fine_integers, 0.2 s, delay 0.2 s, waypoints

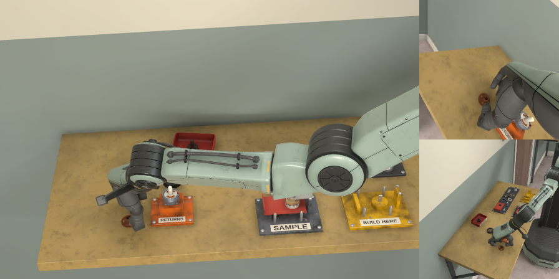R 730 -349 19, 0 1 -100, 27 -96 0, 28, tips 22 24 129, 22 89 130, 7 52 90, -13 48 80. Camera 703 739 1094, -11 -77 -63, -98 18 -4
73002,-34941,1945,-31067,-4352,-53,2781,2216,2360,12858,2230,8875,13012,741,5227,8973,-1327,4821,7956

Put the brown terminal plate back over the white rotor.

72981,-34907,60,-31078,-4398,-61,2794,2220,2404,12820,2233,8883,13007,739,5227,8983,-1331,4833,7991
